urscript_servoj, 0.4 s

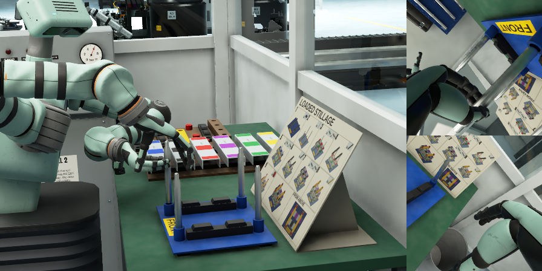R joints 77 147 -66 131 132 -55 22, 334 -446 245, -1 0 -100, 100 0 -1, 81, tips 13 -10 103, 18 89 104, 3 90 105. L joints 82 18 -89 132 13 -105 31, 367 -127 154, 99 -13 -5, 13 99 7, 11, tips 13 -27 105, 17 -52 106, 4 -51 106. Torso joints 191. Base. Camera 227 -1733 648, 14 96 -26, 99 -15 -3
servoj([1.3500, 2.5620, -1.1448, 2.2853, 2.3039, -0.9524, 0.3779]) # right
rq_move(0) # right
set_thumb([0.013, -0.010, 0.103]) # right
set_index([0.018, 0.089, 0.104]) # right
set_middle([0.003, 0.090, 0.105]) # right
servoj([1.4350, 0.3158, -1.5453, 2.3097, 0.2311, -1.8410, 0.5443]) # left
rq_move(219) # left
set_thumb([0.013, -0.027, 0.105]) # left
set_index([0.017, -0.052, 0.106]) # left
set_middle([0.004, -0.051, 0.106]) # left
set_torso([0.191])
set_base([0.000, 0.000, 0.0000])

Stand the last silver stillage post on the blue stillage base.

servoj([1.4242, 0.3112, -1.5642, 2.2977, 0.2069, -1.8347, 0.5502]) # left
rq_move(255) # left
set_thumb([0.012, -0.036, 0.102]) # left
set_index([0.017, -0.046, 0.104]) # left
set_middle([0.004, -0.048, 0.104]) # left
